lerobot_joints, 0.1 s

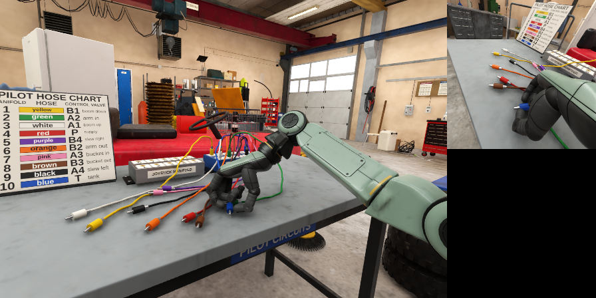R joints 13 -4 117 36 -90 -18, 488 69 854, -14 36 -92, 93 36 0, 11, tips 22 35 129, 23 78 130, 8 52 91, -13 49 80. Torso joints 650. Camera 133 435 1100, 71 -68 -18, -69 -73 4
{"j1.pos": 12.5, "j2.pos": -3.5, "j3.pos": 117.3, "j4.pos": 36.0, "j5.pos": -89.7, "j6.pos": -18.5, "grip.pos": 9, "thumb_x.pos": 21.9, "thumb_y.pos": 35.3, "thumb_z.pos": 128.9, "index_x.pos": 23.4, "index_y.pos": 77.7, "index_z.pos": 130.4, "middle_x.pos": 7.6, "middle_y.pos": 52.4, "middle_z.pos": 91.1, "ring_x.pos": -13.2, "ring_y.pos": 48.6, "ring_z.pos": 80.2, "t1.pos": 649.6}

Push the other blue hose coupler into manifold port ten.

{"j1.pos": 13.4, "j2.pos": -1.8, "j3.pos": 117.3, "j4.pos": 37.3, "j5.pos": -92.8, "j6.pos": -18.9, "grip.pos": 9, "thumb_x.pos": 22.4, "thumb_y.pos": 34.8, "thumb_z.pos": 129.2, "index_x.pos": 23.7, "index_y.pos": 78.0, "index_z.pos": 130.2, "middle_x.pos": 7.5, "middle_y.pos": 52.9, "middle_z.pos": 91.4, "ring_x.pos": -13.5, "ring_y.pos": 48.4, "ring_z.pos": 79.5, "t1.pos": 649.5}
